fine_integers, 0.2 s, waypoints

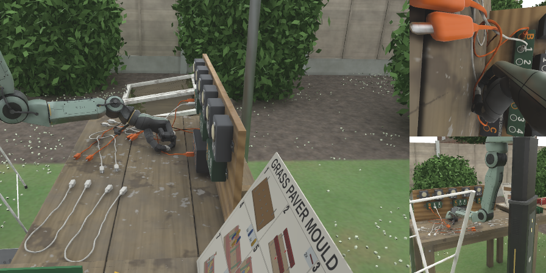R 639 -258 6, 7 -78 -62, 100 5 5, 1, tips 21 41 129, 25 69 131, 8 54 77, -13 50 68. Base. Camera -85 -1376 613, 58 72 -38, 79 -62 3
63859,-25822,643,16385,16823,-7381,125,2058,4115,12877,2454,6944,13130,815,5354,7654,-1345,5025,6837,0,0,0

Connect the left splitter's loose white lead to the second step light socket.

63770,-25876,1332,16389,16847,-7425,0,2572,6716,11347,2964,4470,11482,816,5374,7629,-1345,5203,6761,-5,0,0
